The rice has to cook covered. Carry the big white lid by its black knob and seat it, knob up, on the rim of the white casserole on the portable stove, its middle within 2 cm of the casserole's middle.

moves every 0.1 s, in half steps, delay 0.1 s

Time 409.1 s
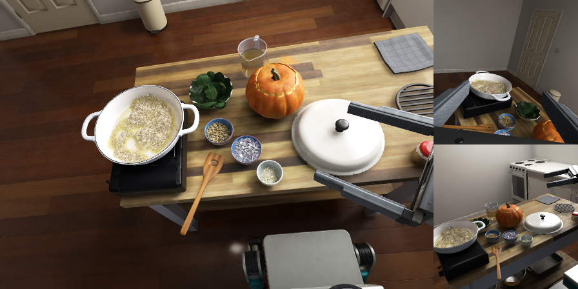C562 R537593303417517554554493584128e554573188

hold
R506506508500502500500
R517518520500504500494
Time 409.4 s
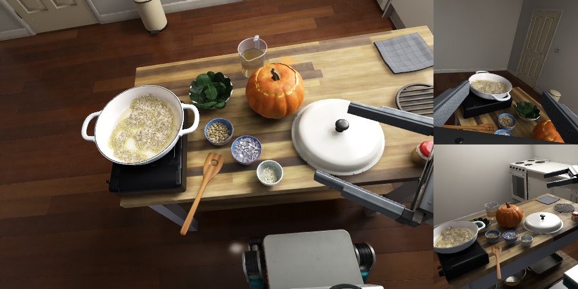C562 R538593303418517554554493584128e554573188

R534536539497508499500e524486528
R548552556496512500495e535480540
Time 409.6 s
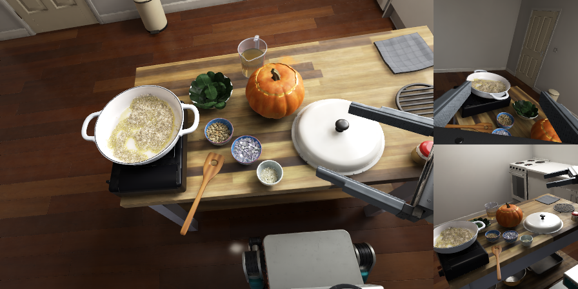C562 R540596306419517556555493583122e556572191

R559566569496518500500
R565576577495524498493e526478559
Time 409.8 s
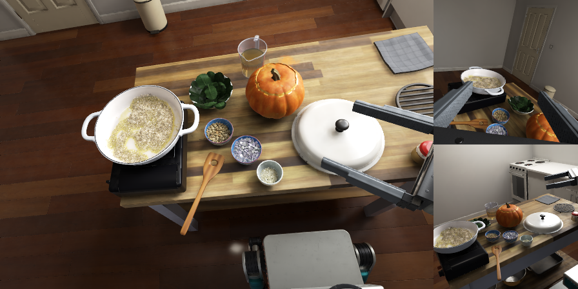C562 R545601313421518559559494580117e559570195

R566582578495528498500e527482556
R568582577494530497492e523484558
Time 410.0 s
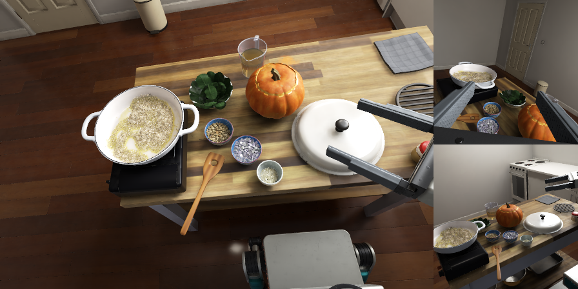C562 R551608320427519565566495575110e561568201

R566586578492532497500
R567588576492534497493
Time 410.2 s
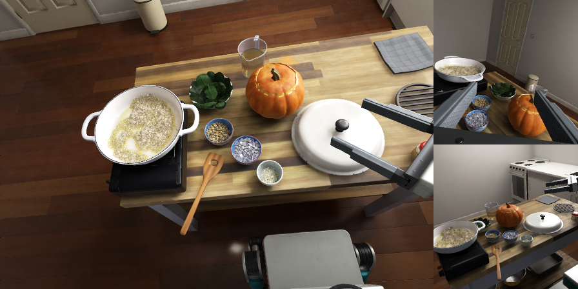C562 R557616327433521571572496569102e563566207

R566590574493534499500
R565592572493534499495
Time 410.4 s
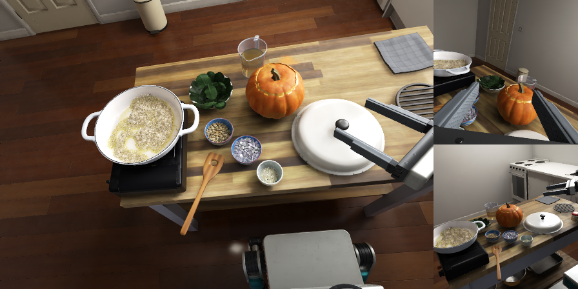C562 R563624334441523577579498561095e564565214

R561594570492534497500
R558598567492534497496
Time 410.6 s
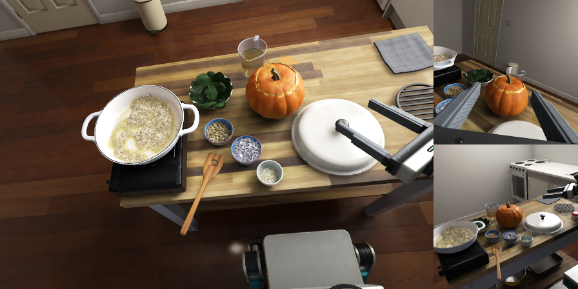C562 R570635342451525583586499551086e565564222

R554600564492532497500
R550604562493530499500
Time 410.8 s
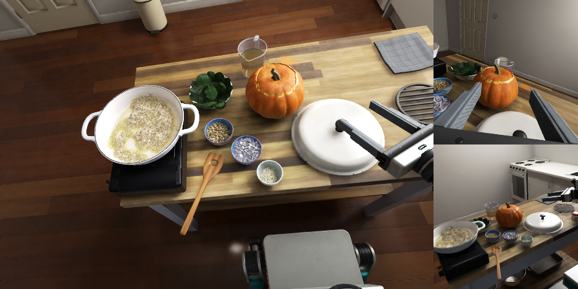C562 R574642346458527586590499544086e566564231

R546608557495526498500
R539610552495524498500
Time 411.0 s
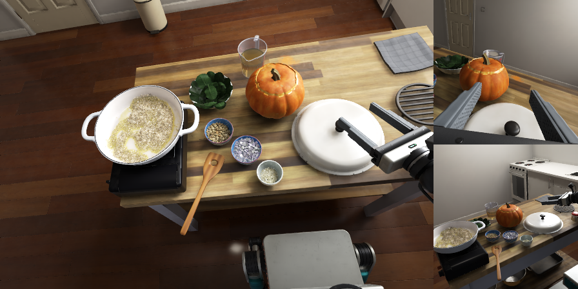C562 R579654353466529589594500535086e567565241

R530606545496518497500
R518594534497512499500
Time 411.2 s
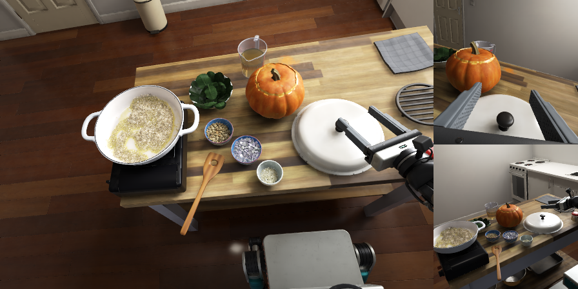C562 R581661356470531590595500531086e568568253

R510576524
R505554513
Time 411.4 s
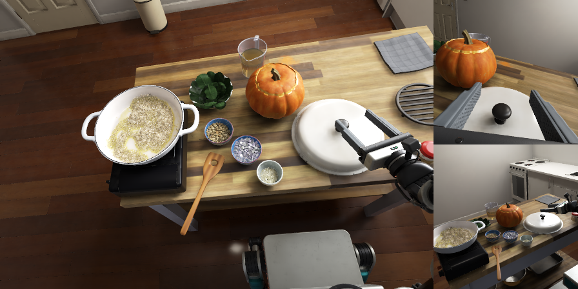C562 R582670359473531591596500529086e569571262

R501532506
hold
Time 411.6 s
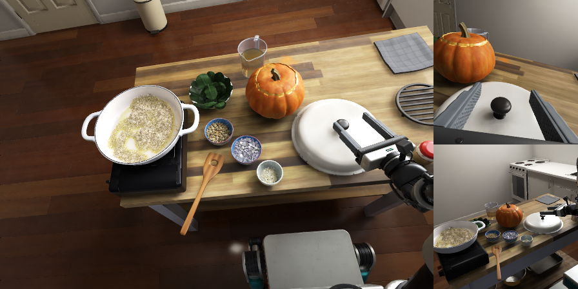C562 R582673359473531591596500529086e570573266

hold
hold
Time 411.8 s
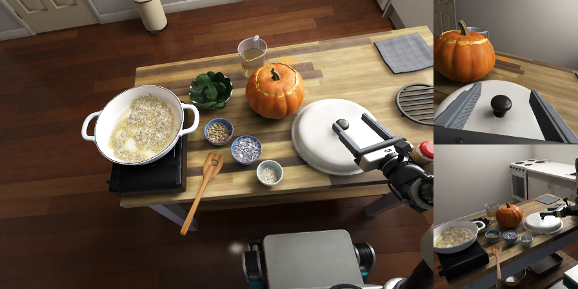C562 R582673359473531591596500528086e570574267

R497518504
R495538507
R492556511
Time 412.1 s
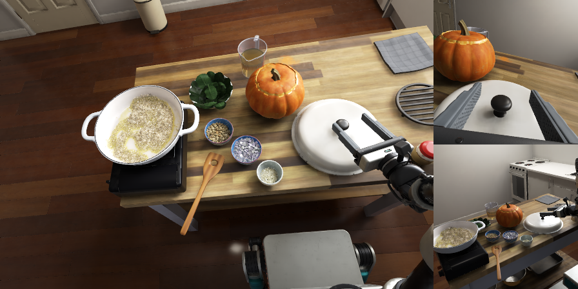C562 R582675359473531591596500529086e570575270

R492560511500500500488
R494550510
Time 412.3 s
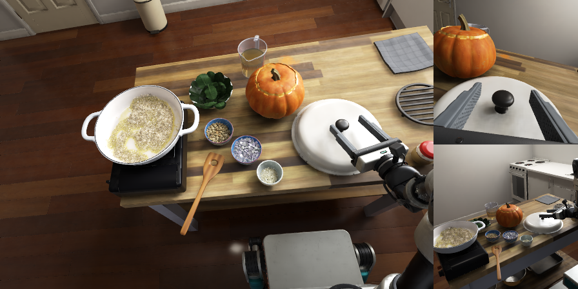C562 R581680361473531591596500529086e571579276

R497538508500500500482
R500522504
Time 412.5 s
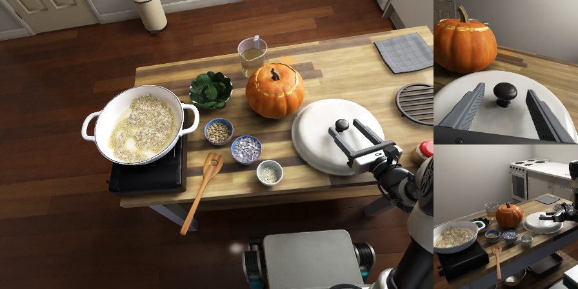C562 R580685362473531591596500529058e571582280

R499510503
hold
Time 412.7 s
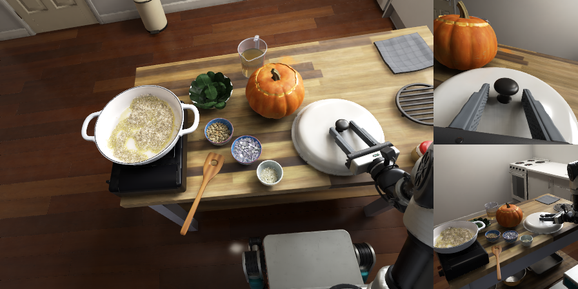C562 R580686362473530591596500529058e572583281

hold
hold
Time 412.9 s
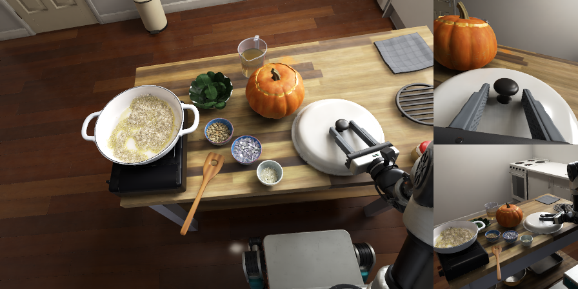C562 R580686362473530591596500529058e572583281

R499508498497498499460
R499508498497498499460
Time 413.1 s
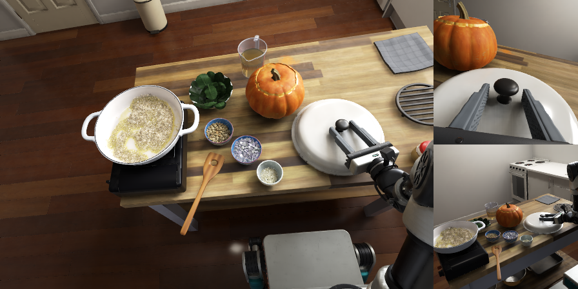C562 R580686362472530591596500529046e572583281

R502508499497500499460
R502506499497500499490
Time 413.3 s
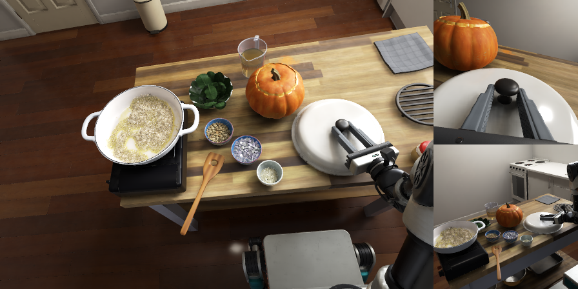C562 R580686362472530591596500529040e572583281

R502506499497500499490
R502506499497500499490
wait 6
R502504499
R502500499
R502494499
R502490499
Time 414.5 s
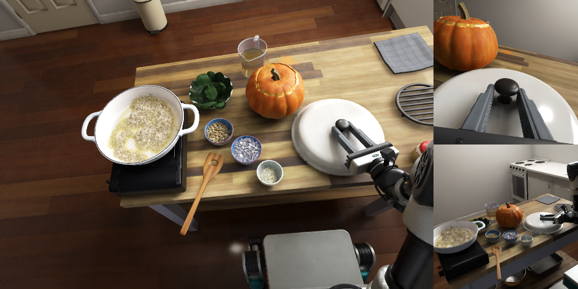C562 R580686362472530591596500529040e572583281

R502484499
R502478499
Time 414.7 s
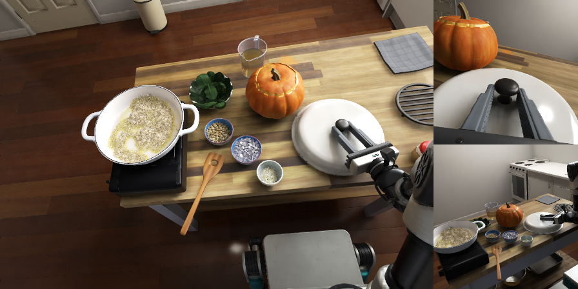C562 R580686362472530591596500529040e572582280

R502472499
R500468500
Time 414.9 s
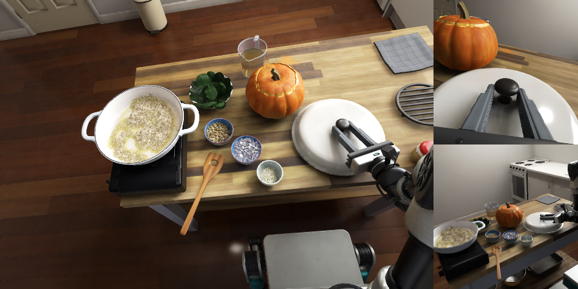C562 R580684362472534590596501529040e571580278

R500466500
R501462497
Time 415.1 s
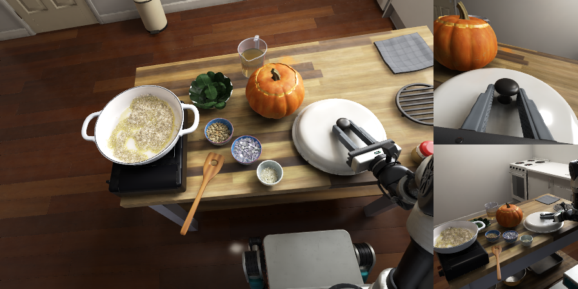C562 R580682362472533590596500529040e570579276

R501470497507500501500
hold
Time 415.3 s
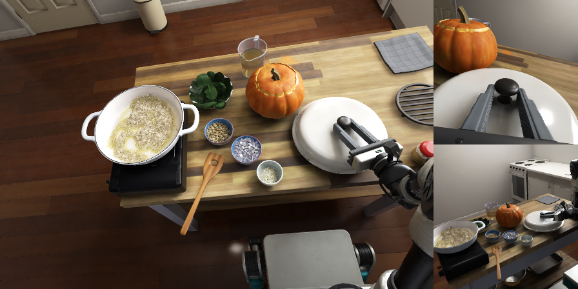C562 R580681362472533590596500529040e570578274

hold
hold
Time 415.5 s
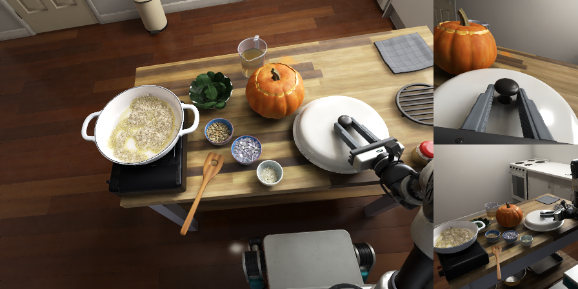C562 R580680362473532591596500529040e570578274

hold
R501490497505500502500
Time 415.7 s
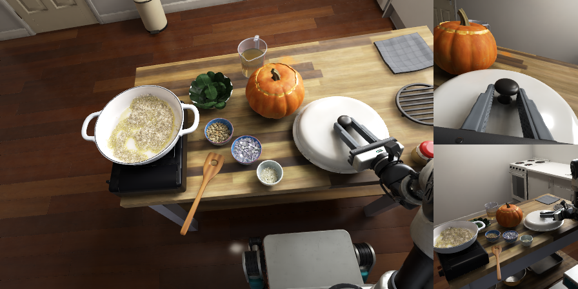C562 R580680362472532591596500529040e570578274

hold
R501482497
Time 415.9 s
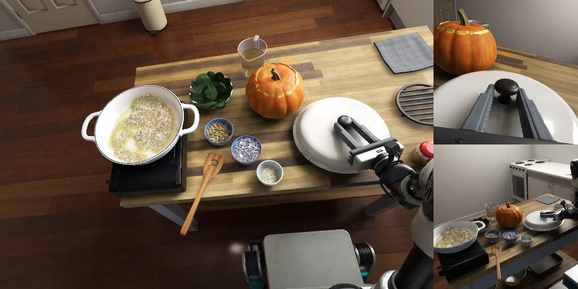C562 R580680362473532591596500529040e570578274

R499466498
R499442498505500502500
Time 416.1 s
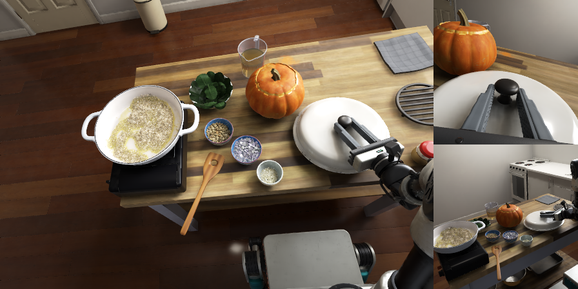C562 R580679362472532591596500529040e570577273

R499420498
R501398497
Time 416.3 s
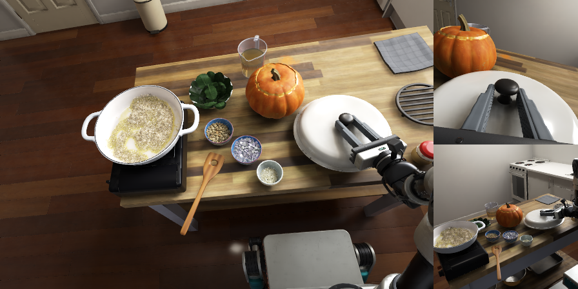C562 R580672362472532591596500529039e569574267

R501378497
R496364497507498501500
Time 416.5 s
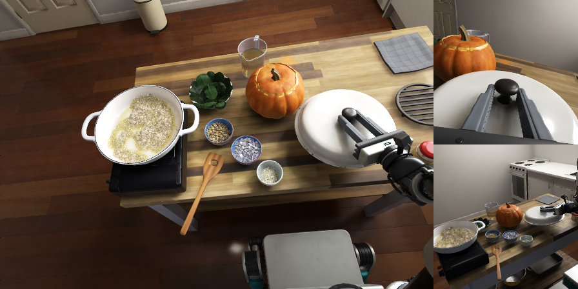C562 R580664362472532590596500529039e568570258

R490358498507496501500
R474362498507492501500
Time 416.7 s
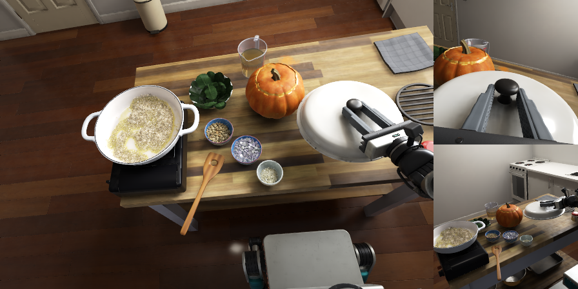C562 R579650362470532590595500531039e567566247

R450372499507488501500
R420390499507486501500
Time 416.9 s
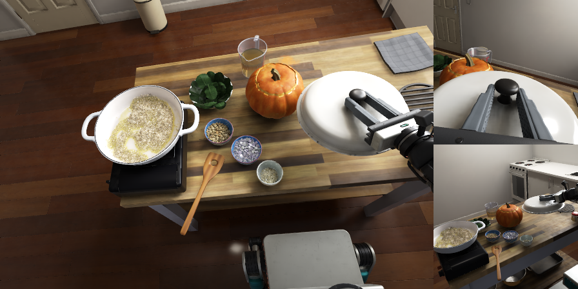C562 R574640362467532589594500535039e566565237

R396414500507484501500
R385436500505482502500
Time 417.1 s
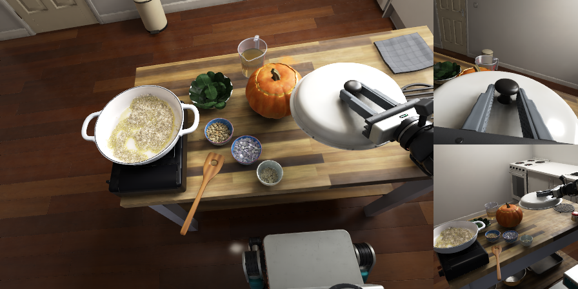C562 R564633362463531587592500539039e565564231

R377456499505478502500
R373468499505476502500
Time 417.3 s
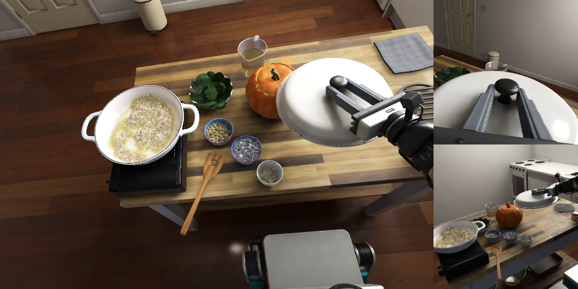C562 R553630362457531585589500545039e564564228

R369480501505476502500
R368486499503476501500
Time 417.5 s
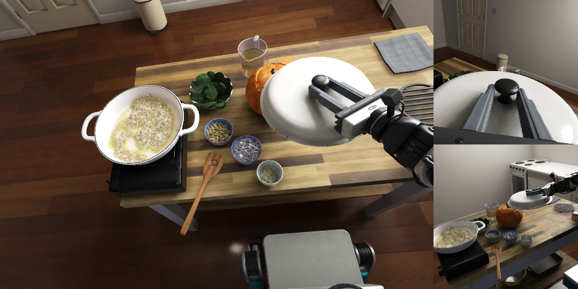C562 R544630363452531582586499550039e564564228

R370490498503474501500
R370488498504474503500
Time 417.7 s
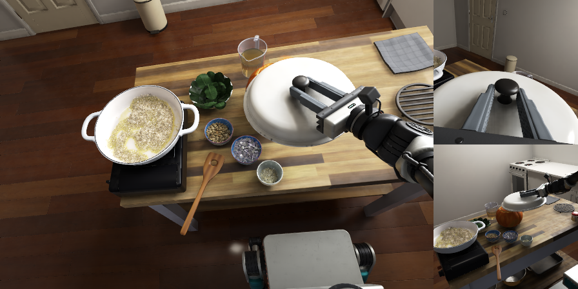C562 R532630363446532578582500557039e563564230

R371488500504474503500
R371488500504474503500
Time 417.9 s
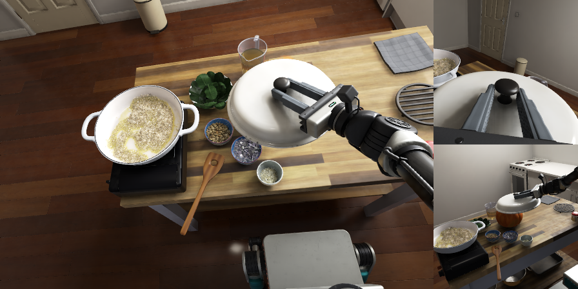C562 R520630363440531574577500563039e562564233

R373488499503474501500
R373488499504474503500
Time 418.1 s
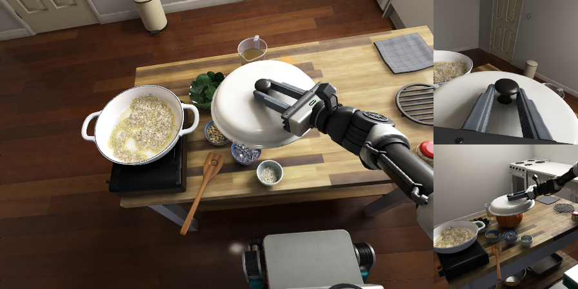C562 R508630363434532568572500570039e560565237

R373488499504474503500
R371488500504474503500
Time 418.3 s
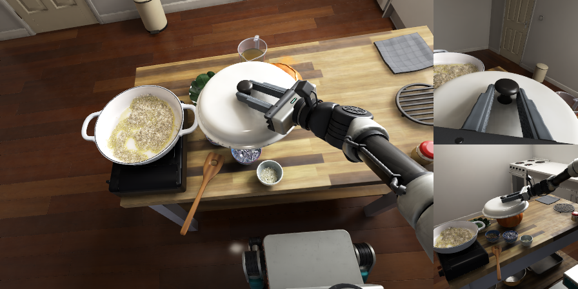C562 R496630363429531563566499575039e559565242

R373488499504474503500
R371488500504476503500
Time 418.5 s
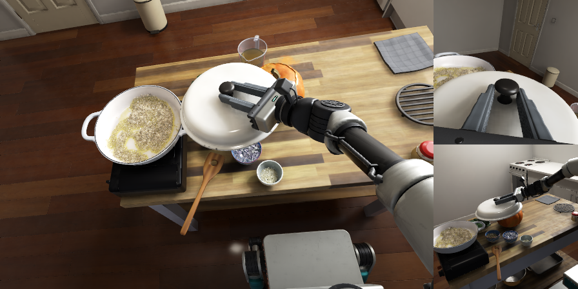C562 R484630363424532556559499581039e556566247

R373486499504478503500
R373488499504478503500e459522555
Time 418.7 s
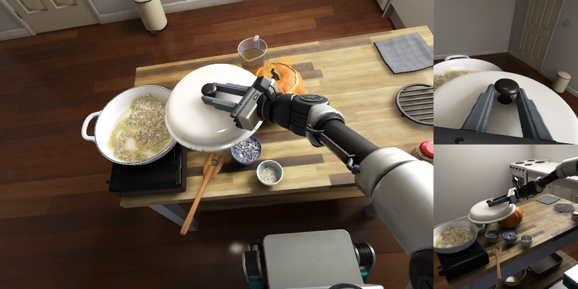C562 R472630363420532551553499585039e553568252

R373488499504478503500
R372490502502480504500
